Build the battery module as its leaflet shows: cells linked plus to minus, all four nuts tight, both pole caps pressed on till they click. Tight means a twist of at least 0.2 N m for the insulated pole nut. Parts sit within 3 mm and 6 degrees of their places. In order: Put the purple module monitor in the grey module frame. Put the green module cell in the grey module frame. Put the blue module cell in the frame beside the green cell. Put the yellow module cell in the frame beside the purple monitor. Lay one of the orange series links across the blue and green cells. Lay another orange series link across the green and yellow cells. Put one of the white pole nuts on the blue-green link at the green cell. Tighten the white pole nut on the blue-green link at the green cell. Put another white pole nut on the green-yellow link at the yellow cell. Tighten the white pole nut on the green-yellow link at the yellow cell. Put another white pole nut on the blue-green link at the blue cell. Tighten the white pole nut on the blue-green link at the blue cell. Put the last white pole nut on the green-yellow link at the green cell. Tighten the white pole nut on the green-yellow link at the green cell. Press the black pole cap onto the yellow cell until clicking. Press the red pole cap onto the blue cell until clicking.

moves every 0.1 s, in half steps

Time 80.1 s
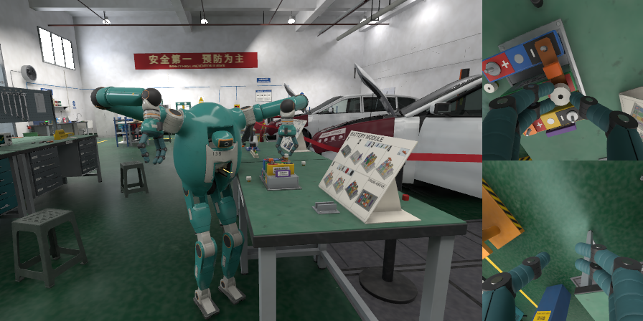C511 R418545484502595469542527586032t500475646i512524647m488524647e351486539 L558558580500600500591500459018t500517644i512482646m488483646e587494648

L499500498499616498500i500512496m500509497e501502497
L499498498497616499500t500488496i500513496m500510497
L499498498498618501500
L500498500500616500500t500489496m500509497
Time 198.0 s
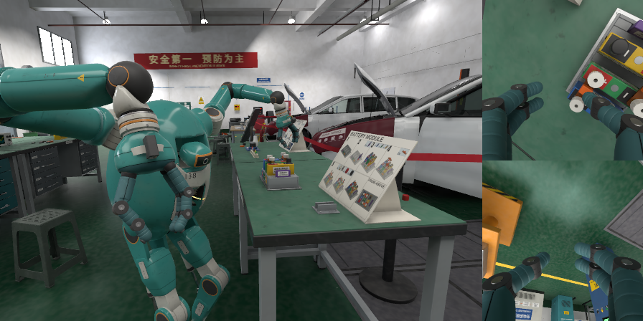C511 R470546340522593471580499559031t500475646i512523647m488523647e383493372 L562545588530595511419532450050t500534645i512467647m488468647e482476620

B521463505
B520464505
B519464505
B519465506
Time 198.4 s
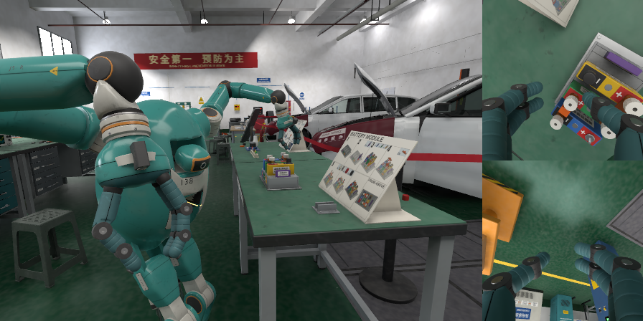C511 R472546322522593471579499561031t500475646i512523647m488523647e385493352 L561545572530595512420532449050t500534645i512467647m488468647e480476602

R500500500 B518466505
B518468505
B517469505
B516470505
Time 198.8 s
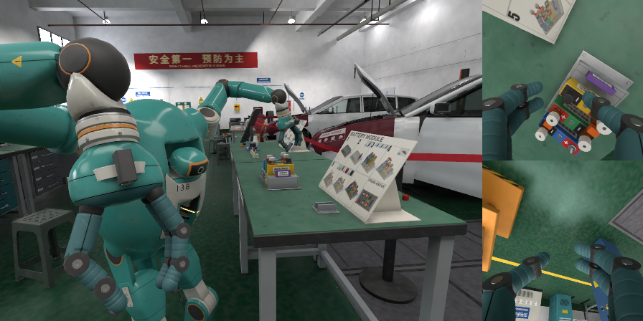C511 R475546307523593472578499562031t500475646i512523647m488523647e388493335 L560545557530595512421532448050t500534645i512467647m488468647e478476586

B515471504
B515473504
B514474504
B513476504
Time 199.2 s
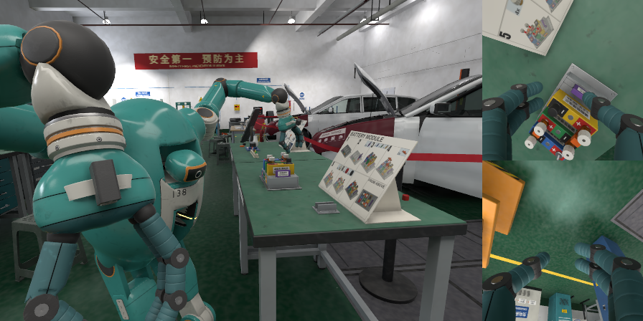C511 R477546293523593472578499563031t500475646i512523647m488523647e389493321 L559545545530595513421532447050t500534645i512467647m488468647e477476573

B512478503
B511480503
B510482503
B509483502
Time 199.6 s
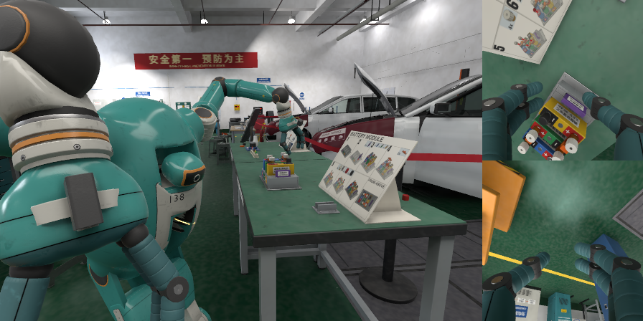C511 R479546283524593472577499564031t500475646i512523647m488523647e391493310 L558545536530595513422532446050t500534645i512467647m488468647e476476563

B508485502
B507487502
B506489502
B505491501
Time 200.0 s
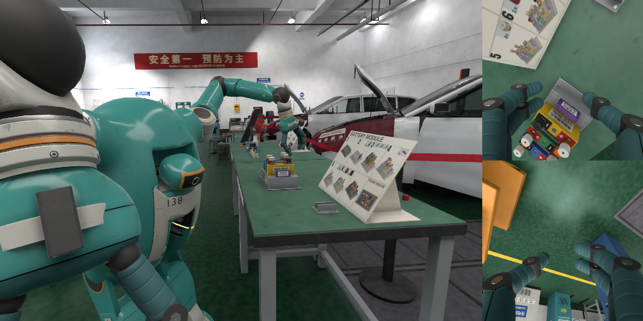C511 R481546277524593473577499564031t500475646i512523647m488523647e392493303 L558545530529595513422532446050t500534645i512467647m488468647e476476557

B504493501
B502495501
hold
hold
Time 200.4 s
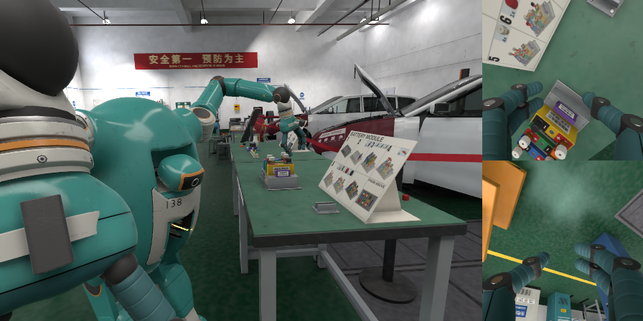C511 R481546275524593473577499564031t500475646i512523647m488523647e392493300 L558545528529595513422532445050t500534645i512467647m488468647e475476554

hold
hold
hold
hold
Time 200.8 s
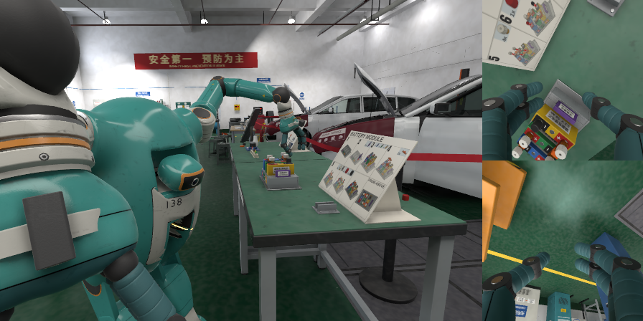C511 R481546275524593473577499564031t500475646i512523647m488523647e392493301 L558545528529595513422532445050t500534645i512467647m488468647e475476555

hold
hold
B500500501
B501498504
B503495509
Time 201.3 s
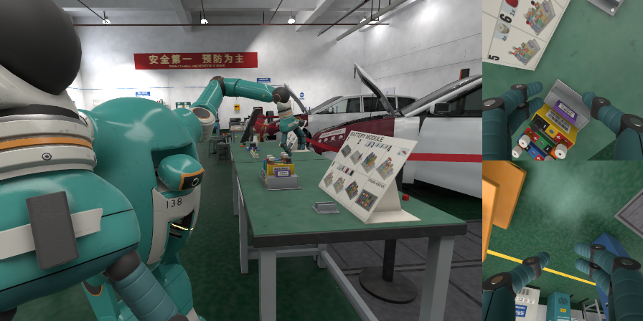C511 R482545275524593473576499565031t500475646i512523647m488523647e393493300 L557545529529595513423532445050t500534645i512467647m488468647e475476554

B504493515
B506490521
B507488527
B509485532
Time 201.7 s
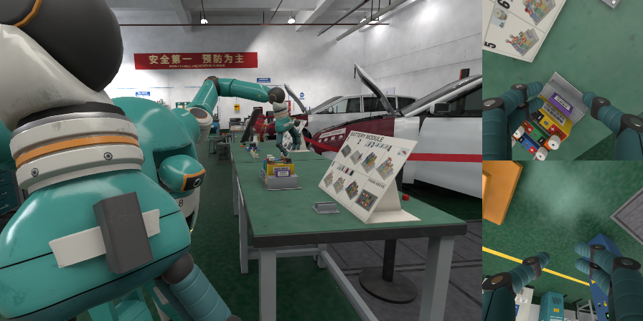C511 R492546274526593474572499569031t500475646i512523647m488523647e402493293 L551545532528595515426532440050t500534645i512467647m488468647e468476552

B510483537
B512481541
B513479547
B514477551
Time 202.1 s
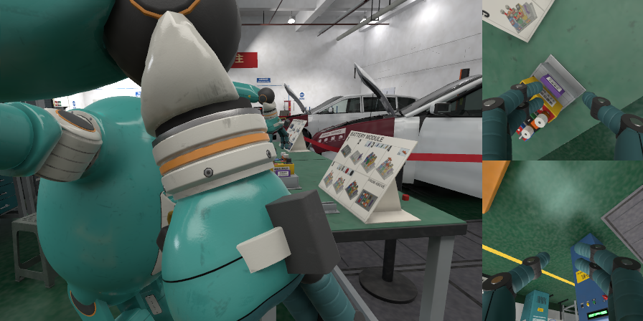C511 R513546274529593478563499578031t500475646i512523647m488523647e421493282 L539545537526595519434532432050t500534645i512467647m488468647e454476547

B516475555
B518472560
B519471564
B519470567
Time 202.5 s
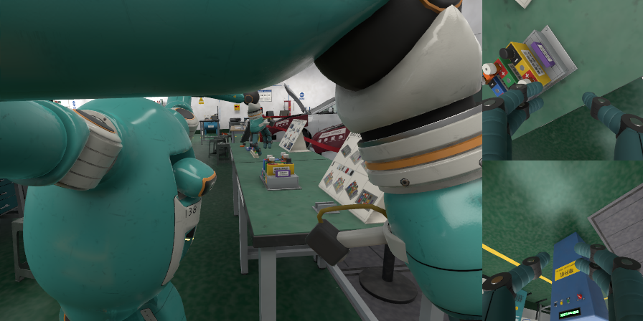C511 R543546278532593483548499588031t500475646i512523647m488523647e452494269 L521545541523595523448532421050t500534645i512467647m488468647e435476536

B520469570
B521467573
B522466575
B523465578
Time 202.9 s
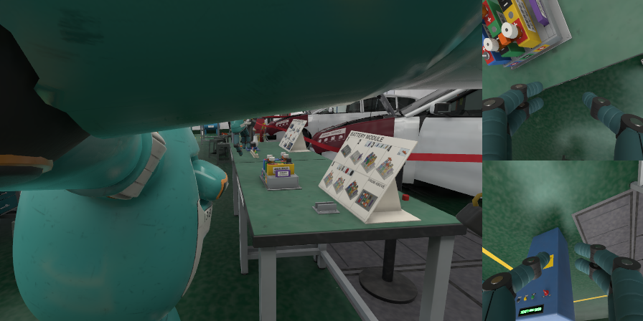C511 R578546290535593491527499596031t500475646i512523647m488523647e491494262 L498545543517595528467532411050t500534645i512467647m488468647e415476518

B524464580
B524463581
B525463583
B525463584
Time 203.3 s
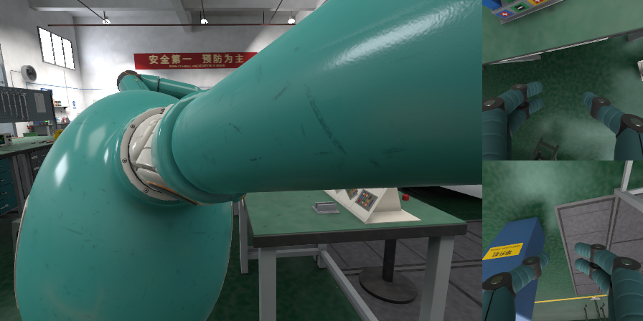C511 R613546313536593500502499600031t500475646i512523647m488523647e536494264 L472545538510595531490532406050t500534645i512467647m488468647e399476493

B525463584
B525462584
B525462583
B524463583
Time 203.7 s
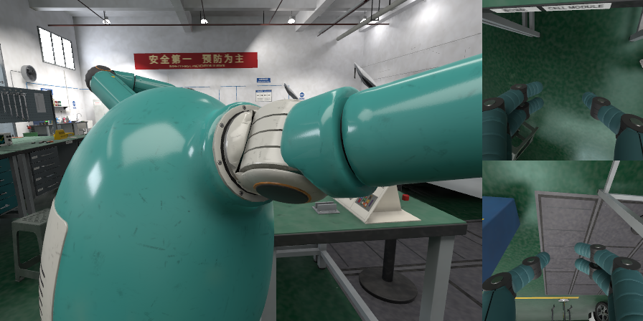C511 R642546346535593509476499597031t500475646i512523647m488523647e580494278 L448545526501595532515532406050t500534645i512467647m488468647e389476464

B524464581
B524465579
B523465578
B522466576
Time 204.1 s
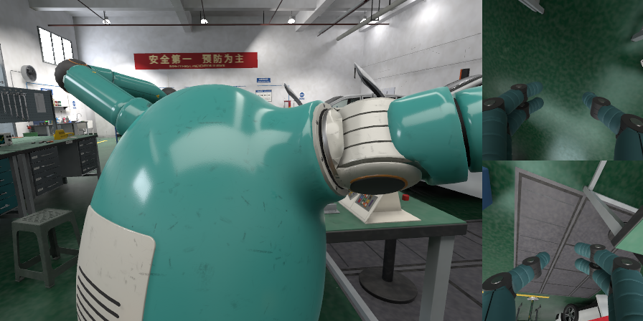C511 R661546382532593517453500588031t500475646i512523647m488523647e617494301 L429545510493595532537532413050t500534645i512467647m488468647e386476435

B521467573
B520468570
B520470568
B519471564
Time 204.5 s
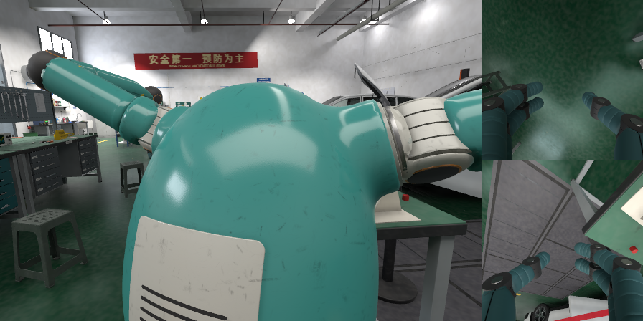C511 R669546418527593524435499576031t500475646i512523647m488523647e644494329 L415545492487595529555532423050t500534645i512467647m488468647e390476409

B517473559
B516475555
B514477551
B513479547
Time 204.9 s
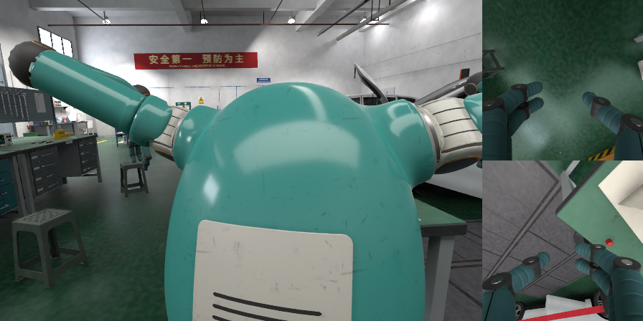C511 R671546446523593528423499564031t500475646i512523647m488523647e661494355 L408545476482595527568532434050t500534645i512467647m488468647e397476390

B512481542
B510483536
B508485531
B507488526
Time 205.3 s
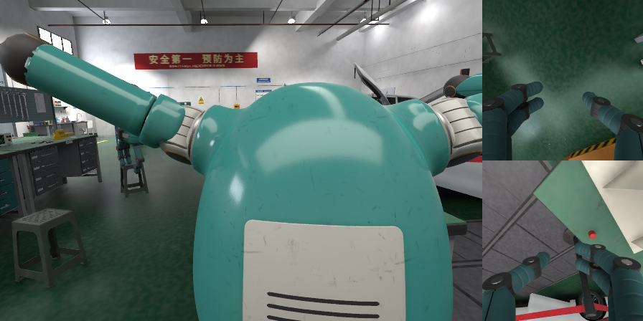C511 R669546466519593531416499554031t500475646i512523647m488523647e670494373 L404545465479595524575532442050t500534645i512467647m488468647e403476378

B506490521
B504493515
B502496510
hold
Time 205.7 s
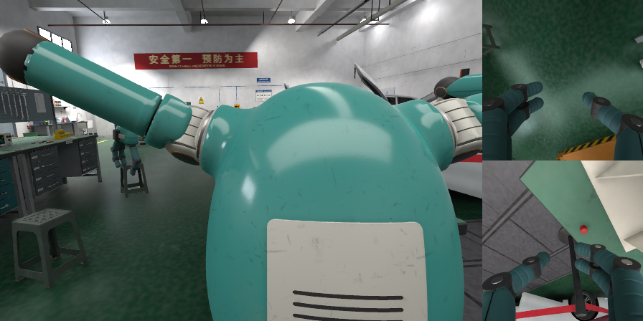C511 R667546474518593532413499550031t500475646i512523647m488523647e673494382 L403545460477595523578532446050t500534645i512467647m488468647e406476373

hold
hold
hold
hold
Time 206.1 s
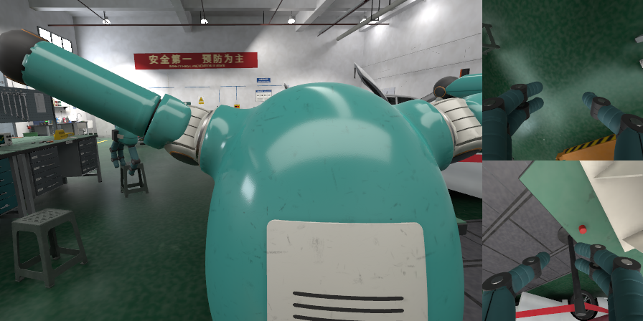C511 R667546474518593532413499550031t500475646i512523647m488523647e673493382 L403545459478595523578532446050t500534645i512467647m488468647e406476373

R496526536
R491552570500502500500
R490570580
R493572573
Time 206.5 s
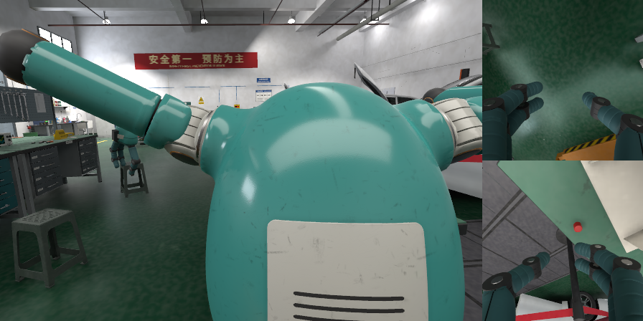C511 R666555486518593531414500551031t500475646i512523647m488523647e673502394 L403545459477595523578532446050t500534645i512467647m488468647e406476373

R493578565
R492582558502502499500
R493588551
R496586540
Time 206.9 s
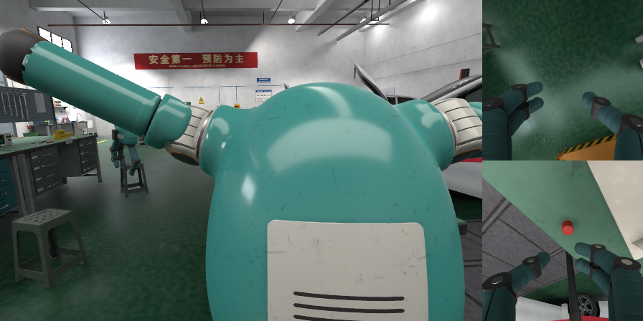C511 R664574498518593531414500551031t500475646i512523647m488523647e669514407 L403545459477595523578532446050t500534645i512467647m488468647e406476373

R498554522
R499518507
R500500500
hold
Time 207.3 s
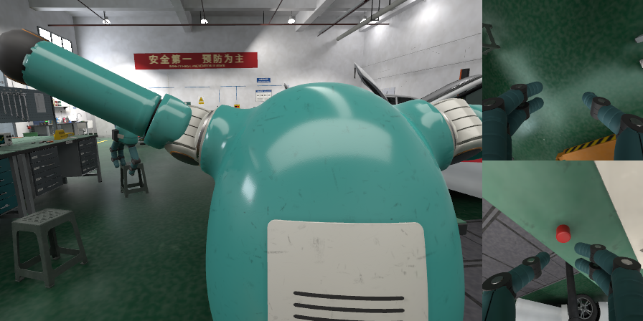C511 R664581501518593531414500551031t500475646i512523647m488523647e667518410 L403545459477595523578532446050t500534645i512467647m488468647e406476373

R500504500
R497520499
R496536497e497508504
R499540498
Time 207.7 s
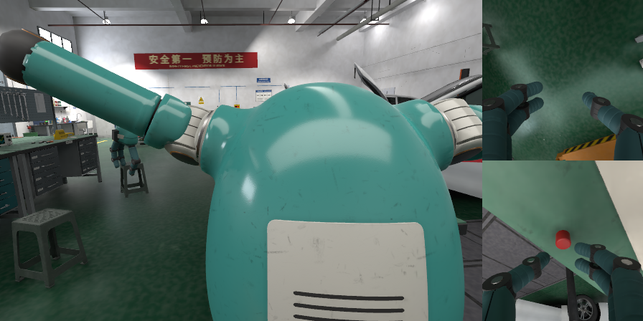C511 R663585501518593531414500551031t500475646i512523647m488523647e667519410 L403545459478595523578532446050t500534645i512467647m488468647e406476373

R500534500t500505500i500496500m500494500
R499532498t500506500i500495500
R500520500t500506500i500495500m500494500
R501510502t500506500i500495500m500495500
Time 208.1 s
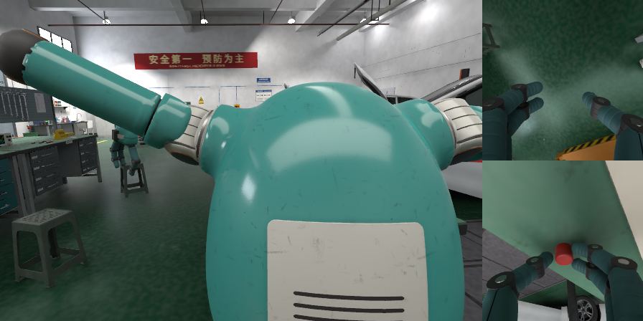C511 R663591501519593531414500551022t500480646i512519647m488518647e667522410 L403545459477595523578532446050t500534645i512467647m488468647e406476373

Rt500504499i500498500m500496499
Rt500509496i500494498m500492497
R502498499t500513494i500490496m500488495
R501480497t500510496i500492497m500490496
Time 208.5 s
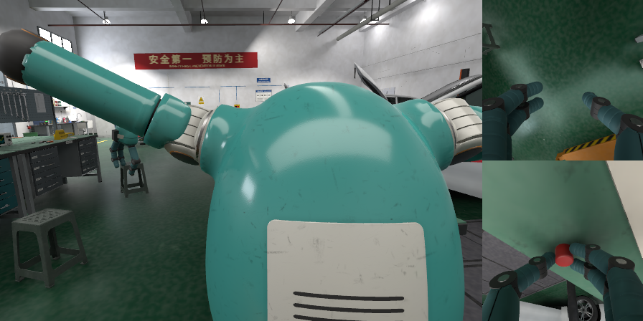C511 R663592501518593531414500551016t500484645i512516646m488516647e667522410 L403545459477595523578532446050t500534645i512467647m488468647e406476373

R500458500t500506498i500495499m500493498
R498446501m500492498
R497452499t500507498
R500470500
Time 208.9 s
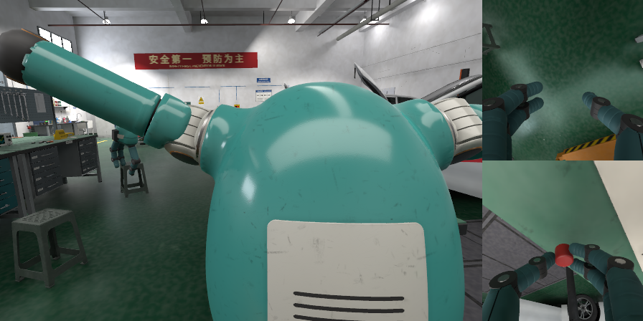C511 R663582501519593532414500551016t500483645i512516646m488516647e667518409 L403545459477595523578532446050t500534645i512467647m488468647e406476373

hold
Rt500506498i500496499m500494498
Ri500497499
R501496493t500505498m500495498
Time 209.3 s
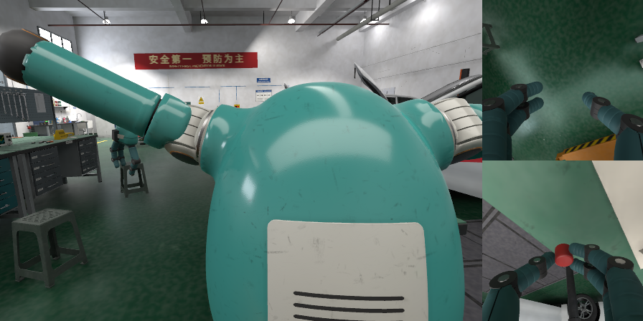C511 R663580501518593532414500551016t500483645i512516646m488516647e667517409 L403545459477595523578532446050t500534645i512467647m488468647e406476373

R505472466499502498500
R508448437499504498500i500498499
R509436423500506500500i500497499
R509434418498506501500m500494498
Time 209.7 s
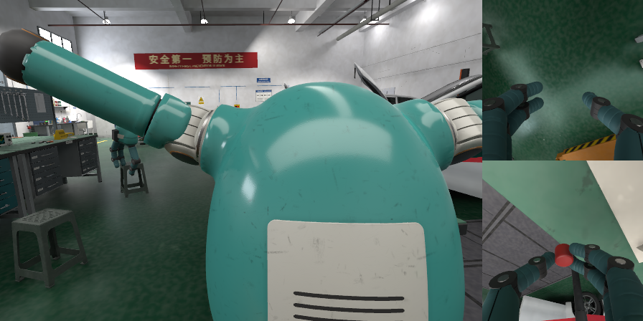C511 R665569487520593531416500554017t500483645i512516646m488516647e672509399 L403545459478595523578532446050t500534645i512467647m488468647e406476373

R509438418498504501500t500507498i500495499m500493498
R509440418498504501500t500508497i500495498m500492497
R510446416498506501500i500494498
R511450413498506501500i500495498
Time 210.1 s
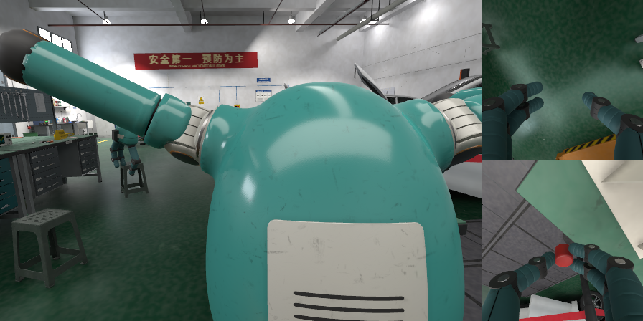C511 R667556469521593530418501557016t500483645i512516646m488516647e674496381 L403545459478595523578532446050t500534645i512467647m488468647e406476373

R511454409500506500500
R510458407500506500500
R512462406498506501500e462432405
R512470406498504501500t500507498i500496499m500493498e454444407
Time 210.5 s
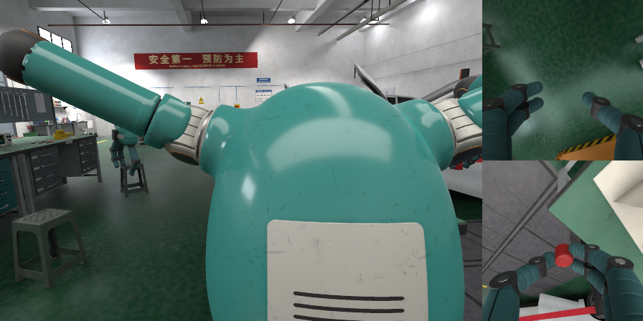C511 R670547448523593529421501561016t500483645i512516646m488516647e667479361 L403545459478595523578532446050t500534645i512467647m488468647e406476373

R511484409499504503500t500506498i500497499m500494498e449450412
R510496416499506503500e451460424
R507498449500504500500
R503502485t500505498
